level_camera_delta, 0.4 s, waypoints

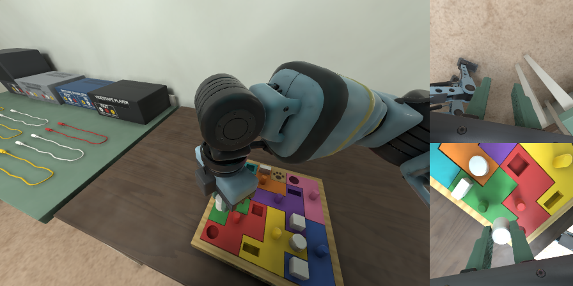R 14 289 154, 1 100 1, 54 0 -84, 24. L -503 266 -93, 1 100 0, -31 0 95, 31. Base. Head -3 40. Camera 379, 0 65 76, 100 0 0

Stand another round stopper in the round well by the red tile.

R480526458499500500476 L500500500 B500500500 E501500
